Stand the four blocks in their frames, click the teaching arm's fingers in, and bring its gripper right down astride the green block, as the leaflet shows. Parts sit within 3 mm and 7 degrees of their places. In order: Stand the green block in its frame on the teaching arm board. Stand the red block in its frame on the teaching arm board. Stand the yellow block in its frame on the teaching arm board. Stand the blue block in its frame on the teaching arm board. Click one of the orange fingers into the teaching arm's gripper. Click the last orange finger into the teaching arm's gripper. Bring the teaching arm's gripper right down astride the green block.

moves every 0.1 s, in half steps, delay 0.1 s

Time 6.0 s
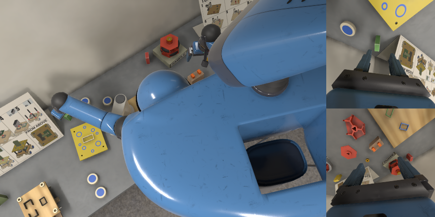C566 R530787441486597518401488488094e582765374 L363820389467593516449497414050e455759346

L484540530506490501500
L495520515502494502500
hold
hold
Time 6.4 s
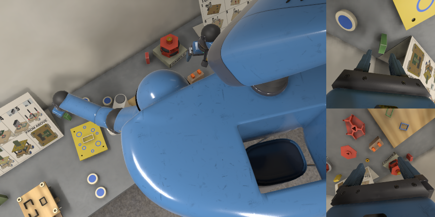C566 R530787441486597518401488488094e582765374 L359829397465592517457500410050e448753351

L500498500
hold
hold
hold
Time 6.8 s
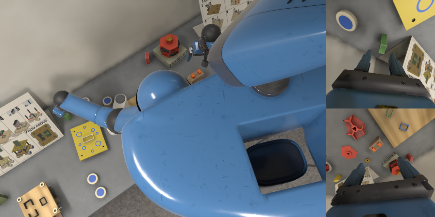C566 R530787441486597518401488488094e582765374 L359829397465592517457500410050e448753351

L494524499500502500500
L487544497500504500500
L491546496
L498538498
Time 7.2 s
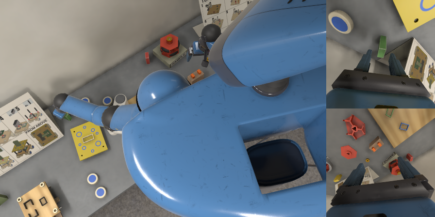C566 R530787441486597518401488488094e582765374 L358834396465592517456500410050e444750353

L500522500
hold
L502498500
hold
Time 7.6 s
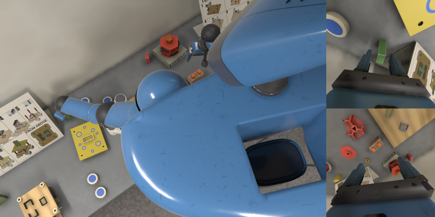C566 R530787441486597518401488488094e582765374 L357840396465592517456500410050e440746355

L502498500500500500460
L500500500500500500460
L500500500500500500460
hold
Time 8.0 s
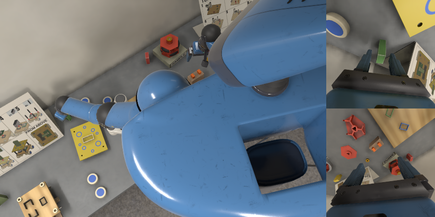C566 R530787441486597518401488488094e582765374 L357840396465592517456500410045e440746355

L500500500500500500462
hold
hold
hold
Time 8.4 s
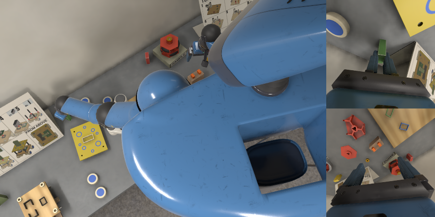C566 R530787441486597518401488488094e582765374 L357840396465592517456500410019e440746355

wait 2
L500488500
L505476503
L519470521500506498500
L538468543497512497500
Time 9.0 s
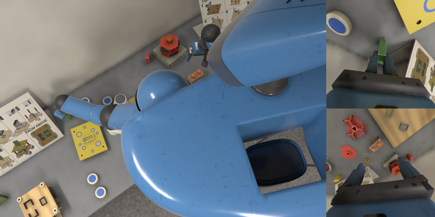C566 R530787441486597518401488488094e582765374 L358836397465592517455500411019e443749354

L552462560497516497500
L562458570497520497500
L567458576495522497500
L571464575495522497500
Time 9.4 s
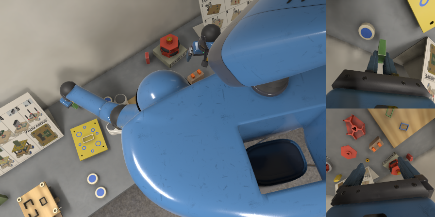C566 R530787441486597518401488488094e582765374 L368829409469593519445499416019e451754355

L575472572497524497500
L580480569497526497500
L584486566497526497500
L587494563497526497500
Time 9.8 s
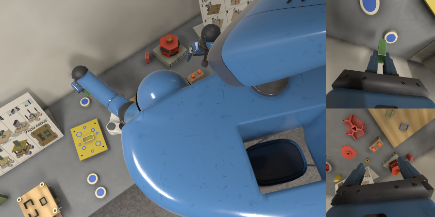C566 R530787441486597518401488488094e582765374 L387822427476595522429498430019e459756360

L592498564497528497500
L592500564499528496500
L591500562499528496500
L589498561499528496500
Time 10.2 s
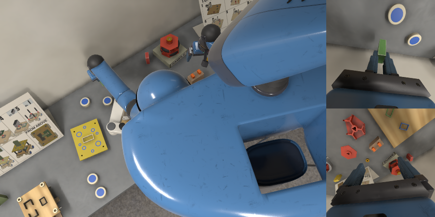C566 R530787441486597518401488488094e582765374 L408822441483596524416499446019e466758363

L592498558500528498500
L595500551500530498500
L599500542502530498500
L603498533501532496500
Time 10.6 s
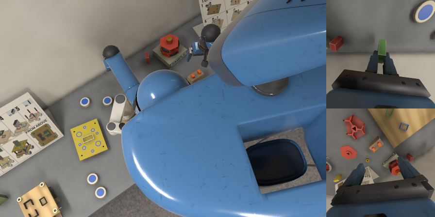C566 R530787441486597518401488488094e582765374 L426822452489596526407499464019e472758368

L607500512502532498500
L605498494503530497500
L602500470503530497500
L597498455504528499500
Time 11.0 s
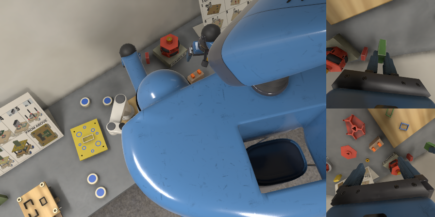C566 R530787441486597518401488488094e582765374 L452822455498596530401501490019e481762364

L592500441504524499500
L586500434503524497500
L583500431503524497500
L583500431504522499500
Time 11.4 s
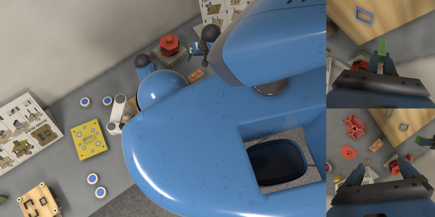C566 R530787441486597518401488488094e582765374 L472821441505595532400502509019e490768348

L583502431504522499500
L584502433504522499500
L584508433504522499500
L582514433506522499500
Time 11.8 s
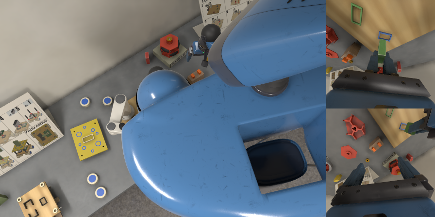C566 R530787441486597518401488488094e582765374 L491822426510594534403501526019e495771329

L576526437506520499500
L568534444504518499500
L550532458504514499500
L531526473502510500500
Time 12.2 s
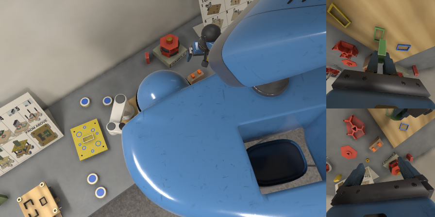C566 R530787441486597518401488488094e582765374 L505827414515592535408500539019e496770313

L516516488
hold
L500500500
hold
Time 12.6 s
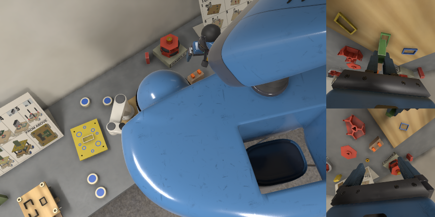C566 R530787441486597518401488488094e582765374 L510831410517592535410500543019e495770310

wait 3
L491506498
L487514495
L490516494
L495514497
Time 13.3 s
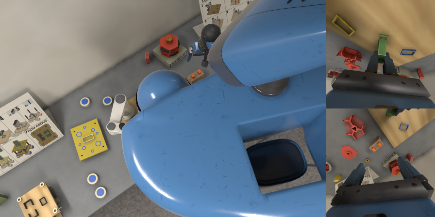C566 R530787441486597518401488488094e582765374 L508832410517592535410500543019e495769310

L498512500
L500512502
hold
hold
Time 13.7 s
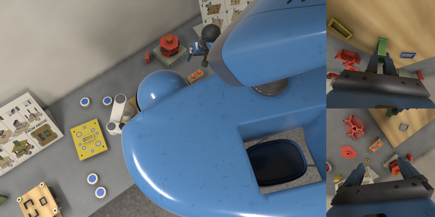C566 R530787441486597518401488488094e582765374 L507835410517592535410500543019e495770310

L500504498500500500525
hold
hold
hold
hold
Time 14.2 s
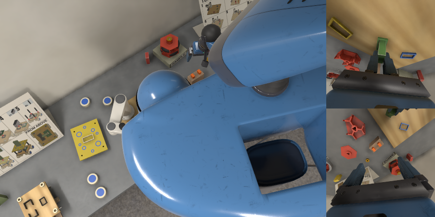C566 R530787441486597518401488488094e582765374 L507835409517592535410500543026e495769310

hold
hold
hold
L502472500
L500448500500500500506
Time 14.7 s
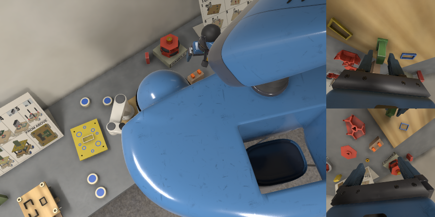C566 R530787441486597518401488488094e582765374 L507836409517592535410500543044e495770310

L497448505500498500500
L492460512502496500500
L477476538504492499500
L461488564504486499500
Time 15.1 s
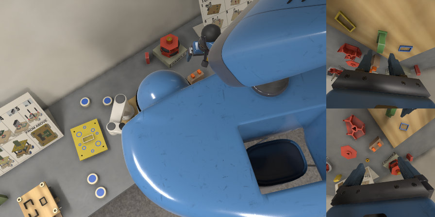C566 R530787441486597518401488488094e582765374 L507826410516592536409500542046e495769309

L450496582504482501500
L446500589506482501500
L444502590506482501500
L443502588506482501500
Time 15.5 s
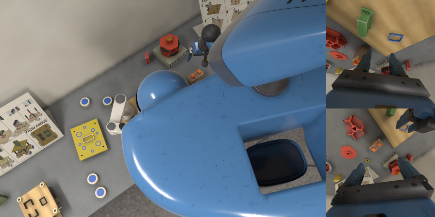C566 R530787441486597518401488488094e582765374 L498824425512591541405499532050e496771323

L445502587508482500500
L445502587508482498500
L443504588508482498500
L444504590508482500500
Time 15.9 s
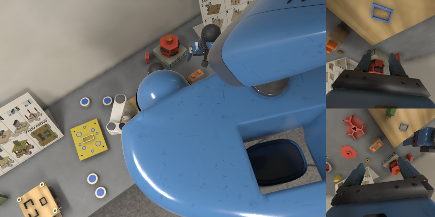C566 R530787441486597518401488488094e582765374 L484825447506588547401498517050e493770341

L446506589508482500500
L445506587508482498500
L446508583508484498500
L451508578508486498500
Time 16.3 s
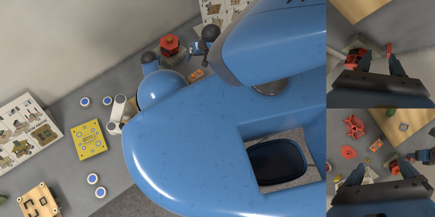C566 R530787441486597518401488488094e582765374 L473826465501585552400499505050e489765359

L464506559506488499500
L475504538504492499500
L490504519
L499500504
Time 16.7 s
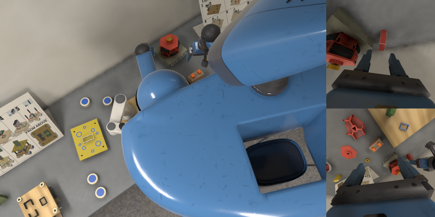C566 R530787441486597518401488488094e582765374 L464828480497583556400500495050e484757374

hold
hold
hold
L500500500
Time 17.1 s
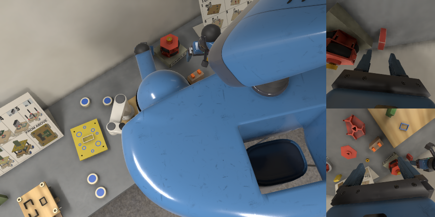C566 R530787441486597518401488488094e582765374 L463828482497583556400500494050e484756374

hold
hold
L502522498500494502500
L503544497500492502500
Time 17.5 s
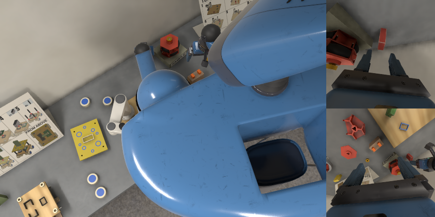C566 R530787441486597518401488488094e582765374 L463829482496582556400500493050e484756374

L503546497500494500500
L500536500
L500520500
hold
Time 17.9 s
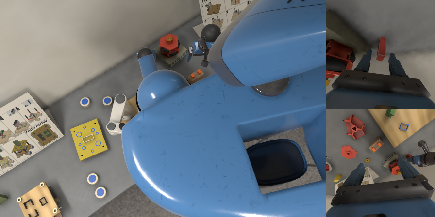C566 R530787441486597518401488488094e582765374 L463838481494583556401500490050e484754378

L500500498
hold
L500498498500500500460
L500498500500500500460
